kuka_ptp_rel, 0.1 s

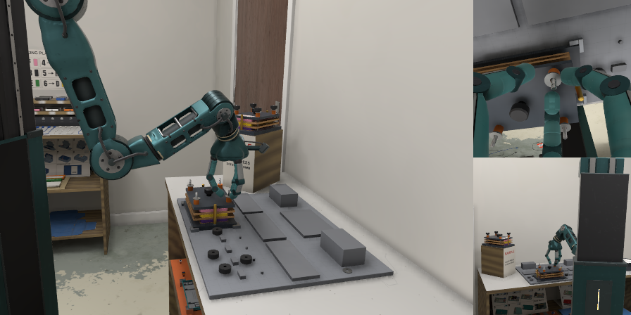R joints -27 9 113 28 -92 141, 394 218 97, 1 1 -100, -27 -96 -1, 29, tips 0 -30 152, 17 10 152, -17 10 152. Torso joints 714. Base. Camera 567 -718 425, -16 96 -24, 98 17 3

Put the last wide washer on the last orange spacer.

PTP_REL {A1 0.04, A2 0.10, A3 0.08, A4 0.02, A5 -0.17, A6 0.05}
GRIP(36.1)
SET_thumb({thumb_x 0.0, thumb_y -5.8, thumb_z -0.3})
